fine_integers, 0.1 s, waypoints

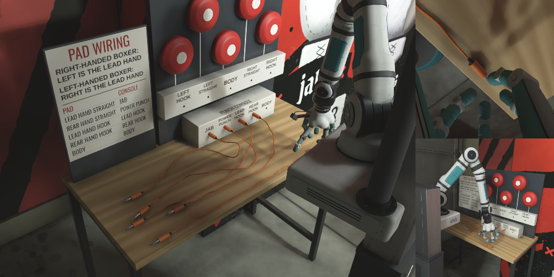R 335 -285 71, 10 -19 -98, -14 -98 18, 103, tips 0 -119 127, 19 -7 147, 18 25 147, -18 25 147, -20 -6 146. Base. Camera -245 955 942, 56 -61 -56, -73 -68 1
33476,-28509,7108,29467,-1878,1699,10350,0,-11866,12702,1943,-654,14702,1774,2467,14673,-1753,2459,14661,-1968,-583,14635,0,0,0

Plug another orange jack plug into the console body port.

33647,-27792,6335,29849,-1888,1309,10387,0,-11874,12693,1929,-659,14704,1774,2480,14668,-1759,2468,14657,-1990,-546,14675,-36,8,1
